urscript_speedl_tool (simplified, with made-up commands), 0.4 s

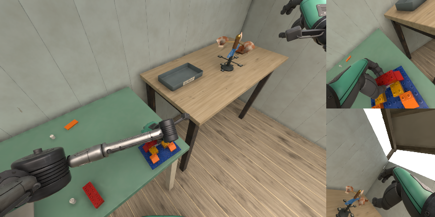R 405 147 532, 8 57 81, 5 -82 57, 54, tips 15 12 124, 24 81 125, 6 81 125, -10 40 66, -21 39 59. L -34 575 354, 2 100 1, 63 0 -77, 25, tips 12 -25 124, 23 -64 125, 6 -65 124, -10 -43 56, -22 -42 51. Base. Head 0 43. Camera 622, 0 73 69, 100 0 0

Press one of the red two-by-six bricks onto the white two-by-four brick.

right: speedl(in_tool([0.000, 0.000, 0.000, 0.00, 0.00, 0.00]), a=5)
right: rq_move(112)
right: set_thumb([0.000, 0.000, 0.000])
right: set_index([0.000, 0.000, 0.000])
right: set_middle([0.000, 0.000, 0.000])
right: set_ring([0.000, 0.000, 0.000])
right: set_little([0.000, 0.000, 0.000])
left: speedl(in_tool([-0.001, -0.001, 0.016, -0.01, 0.00, 0.00]), a=5)
left: rq_move(228)
left: set_thumb([0.000, 0.000, 0.000])
left: set_index([0.000, 0.000, 0.000])
left: set_middle([0.000, 0.000, 0.000])
left: set_ring([0.000, 0.000, 0.000])
left: set_little([0.000, 0.000, 0.000])
set_base([0.000, 0.000, 0.000])
set_head([0.00, 0.00])
